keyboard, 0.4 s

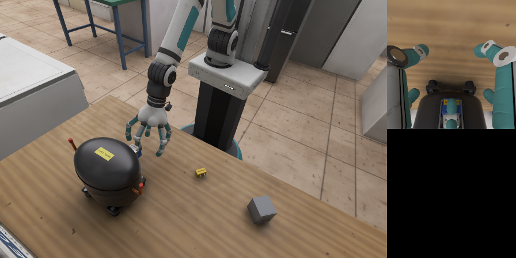R -112 563 478, -19 93 -33, 16 -30 -94, 100, tips 0 -66 147, 62 -20 147, 38 53 147, -24 34 146, -62 -21 147. Base. Camera 635, 7 71 71, 100 -9 0

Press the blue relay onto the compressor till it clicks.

> d5 r1 w8 z41 ring -2 2 -2
